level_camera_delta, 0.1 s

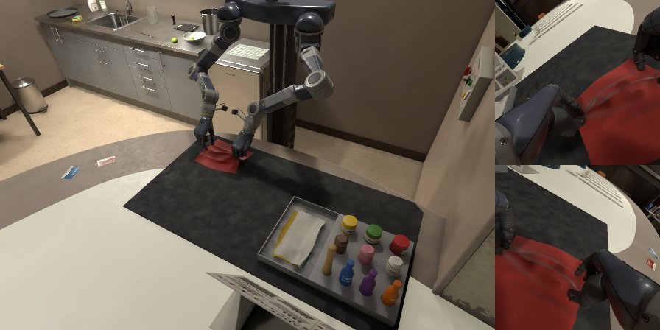R -228 943 1196, 16 98 -11, -56 -1 -83, 18, tips 15 24 125, 16 70 126, 6 43 74, -10 41 66, -21 39 59. L -83 945 1107, -10 99 6, 55 0 83, 0, tips 18 -40 123, 20 -53 125, 7 -45 63, -10 -43 56, -22 -42 51. Base. Camera 989, -3 67 74, 100 4 0

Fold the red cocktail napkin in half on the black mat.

R501504499500500500501t500499500i500500500m499500500r500500500l500500500 L500500500t499485494i499515493m500501501r500500500l501501500 B500500500
